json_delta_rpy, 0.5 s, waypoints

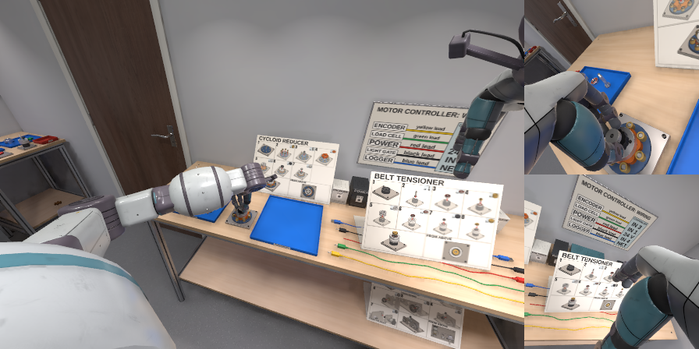R 694 0 482, 0 0 -100, 100 0 0, 119, tips 21 -13 152, 30 130 154, 6 130 155. L 614 585 73, 1 3 -100, -19 -98 -3, 20, tips 22 -36 153, 34 -77 154, 9 -76 155. Camera 155 59 665, 64 56 -53, 66 -75 0

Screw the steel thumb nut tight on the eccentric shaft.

{"right": {"position": {"x": -0.5, "y": -0.1, "z": 0.4}}, "left": {"position": {"x": -1.7, "y": 0.8, "z": -0.4}, "rotation": {"roll": -0.3, "pitch": 0.2, "yaw": -49.9}, "grip": 0.02, "thumb": {"thumb_x": 0.2, "thumb_y": -9.1, "thumb_z": -2.0}, "index": {"index_x": -0.5, "index_y": 6.9, "index_z": -0.3}, "middle": {"middle_x": 0.0, "middle_y": 2.5, "middle_z": -1.8}}}
